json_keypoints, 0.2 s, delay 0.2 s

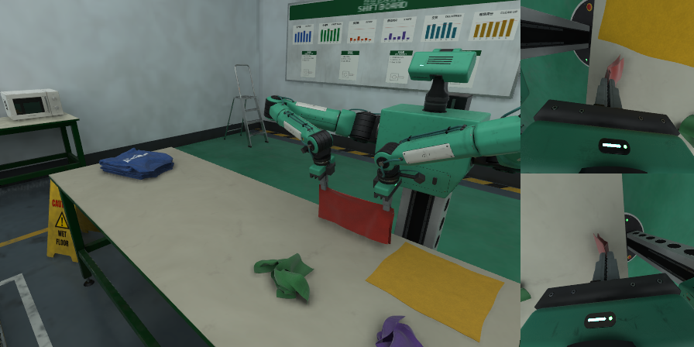R 323 -271 964, -30 0 -95, -95 0 30, 2. L 322 -18 966, -30 0 -96, 96 0 -30, 2. Base. Camera 1298 297 1459, -67 -64 -37, -69 72 0
{"right": {"points": [358.4, -271.0, 1078.8, 333.3, -271.5, 960.9, 311.9, -271.4, 967.6]}, "left": {"points": [357.5, -18.2, 1080.9, 332.7, -17.8, 963.0, 311.3, -17.8, 969.6]}, "base": [0.0, 0.0, 0.000]}

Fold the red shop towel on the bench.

{"right": {"points": [359.6, -272.0, 1077.3, 333.4, -272.5, 959.7, 313.9, -272.4, 965.8]}, "left": {"points": [358.6, -19.2, 1079.1, 332.5, -18.7, 961.5, 313.4, -18.8, 967.5]}, "base": [-0.1, 0.1, 0.000]}
